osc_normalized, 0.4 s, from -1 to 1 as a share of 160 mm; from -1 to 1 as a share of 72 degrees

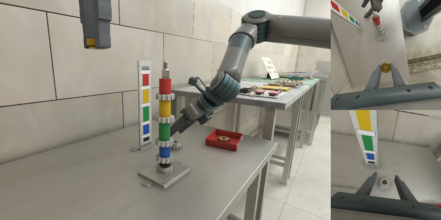R 707 -44 66, 69 -13 -71, -19 -98 0, 66. L 680 324 354, 0 0 -100, -97 23 0, 33. Base. Camera 385 588 318, 49 -84 -23, -86 -50 1

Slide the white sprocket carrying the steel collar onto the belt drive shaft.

[-0.014, 0.007, -0.183, 0.000, 0.000, 0.000, -0.02, 0.000, 0.000, 0.000, 0.000, 0.000, 0.000, 0.99, 0.000, 0.000, 0.000]
